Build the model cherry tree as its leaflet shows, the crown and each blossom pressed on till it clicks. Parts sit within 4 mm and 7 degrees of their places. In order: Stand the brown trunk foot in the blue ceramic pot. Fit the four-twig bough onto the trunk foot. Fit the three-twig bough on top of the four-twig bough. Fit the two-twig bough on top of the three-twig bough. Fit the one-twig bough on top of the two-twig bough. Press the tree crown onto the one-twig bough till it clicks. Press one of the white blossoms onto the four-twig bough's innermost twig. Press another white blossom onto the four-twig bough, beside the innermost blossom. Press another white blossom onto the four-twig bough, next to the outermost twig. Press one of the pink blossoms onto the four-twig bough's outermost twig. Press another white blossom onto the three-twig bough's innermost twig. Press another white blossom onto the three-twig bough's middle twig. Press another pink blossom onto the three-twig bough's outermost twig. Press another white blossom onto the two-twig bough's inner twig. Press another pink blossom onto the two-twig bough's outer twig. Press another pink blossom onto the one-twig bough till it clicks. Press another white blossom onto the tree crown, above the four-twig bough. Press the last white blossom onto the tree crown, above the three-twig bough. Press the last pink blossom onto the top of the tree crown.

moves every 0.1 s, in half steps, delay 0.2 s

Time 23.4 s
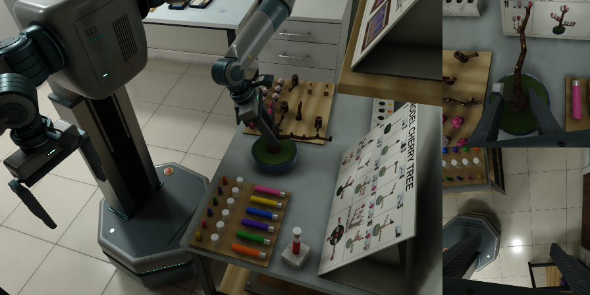C545 R407646367500600500445500417128e328599342 L519690449545589497490502401045e534597516

L470454516503512505500
L470460524504520509500
L473472529506528512500
L480482532507534514500
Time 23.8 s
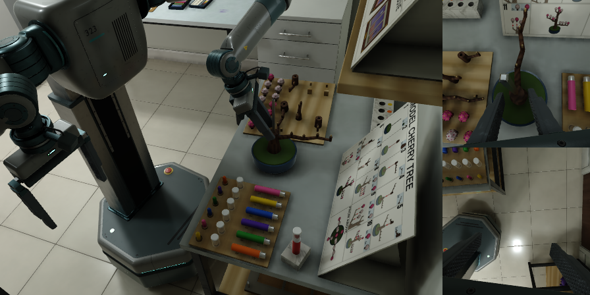C545 R407646367500600500445500417128e328599342 L515683451543590496484503401045e534591517

L484488535511538517500
L489494539513542517500
L494496544514548518496
L501502551516552518500e506488573
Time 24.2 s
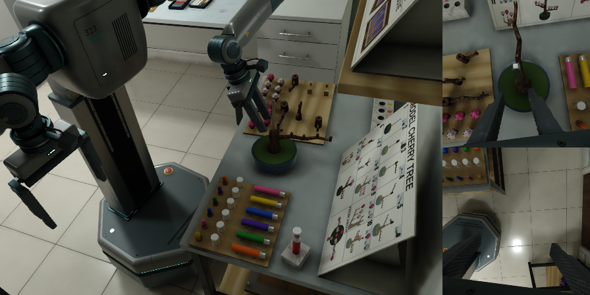C545 R407646367500600500445500417128e328599342 L512681456535594493466505406045e535589524

L509508561520558519500e506488581
L522516577524562520500e503492585
L533522591527566518500
L544530606529568515500
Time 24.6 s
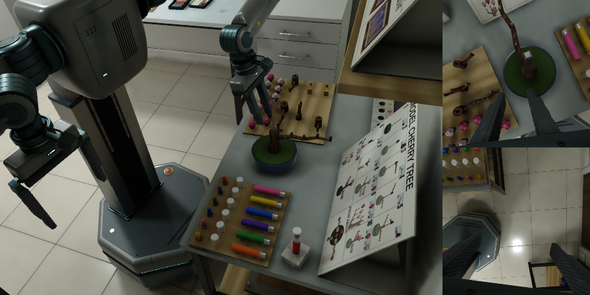C545 R407646367500600500445500417128e328599342 L513682464522597494438509422041e536587537

L552534616530566511500
L558540624529562509500e494512583
L558542624525554506500e491512584
L554538615522544503500
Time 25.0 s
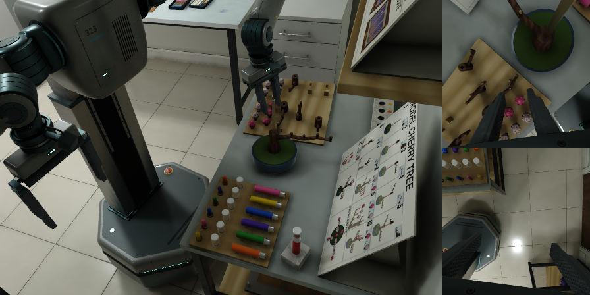C545 R407646367500600500445500417128e328599342 L520687481513599503413513453041e536587552

L544534596516534500500e491530568
L529526570511522498500e492534552
L518520547506514499500e494532534
L509510525504506499500e498518516
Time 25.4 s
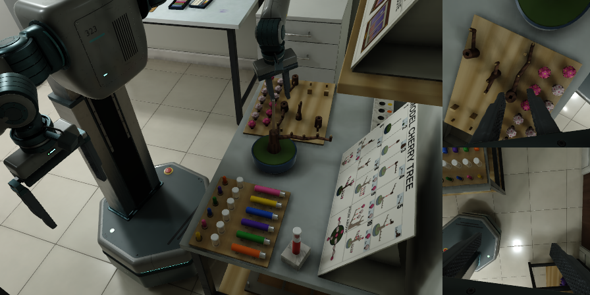C545 R407646367500600500445500417128e328599342 L529694501513598512403515479041e534592569

hold
hold
hold
L502512502
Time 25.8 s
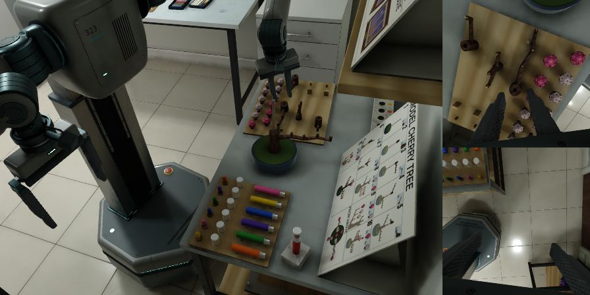C545 R407646367500600500445500417128e328599342 L531696504513598514403515482041e534594571

L505530505
L510554508
L512568511
L510562510498500500500
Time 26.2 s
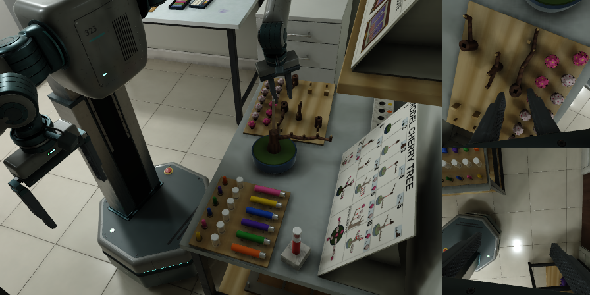C545 R407646367500600500445500417128e328599342 L531699504513598514403516482041e534595571

L506548508
L503526507
L501512504500500500460
L500502502500500500500
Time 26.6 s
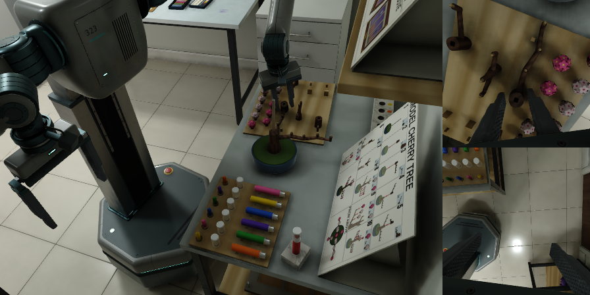C545 R407646367500600500445500417128e328599342 L533709506513598513403515482041e534602571

hold
hold
L500496502
L500486502
L498470502
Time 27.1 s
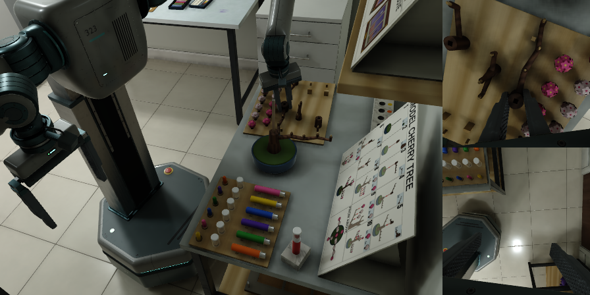C545 R407646367500600500445500417128e328599342 L533710506513598513403515482026e534602570

L497452497498504500500e497472505
L495438493498508500500e496462507
L490422481496522501500
L484406470495538505500
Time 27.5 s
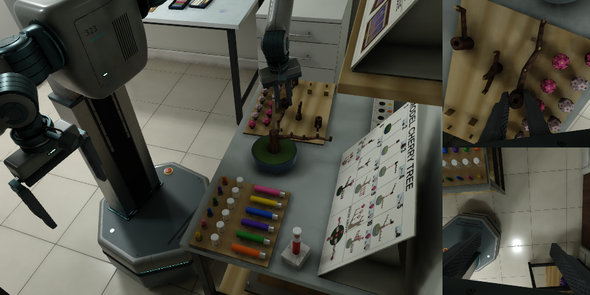C545 R407646367500600500445500417128e328599342 L533703505514598512403515484026e534598572

L479394456492554506500
L479386446490564508500
L479388440490570510500e491444504
L478390436490574510500e492448498
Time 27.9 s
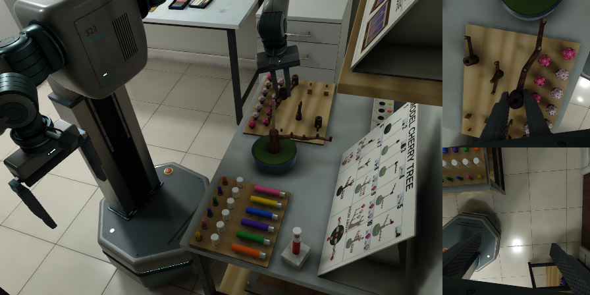C545 R407646367500600500445500417128e328599342 L531689500513599506401513505026e533592574

L477396431489576512500e494452488
L477400427491576512500e497456475
L476404423493576513500e501458457
L476406417493576513500e504464444
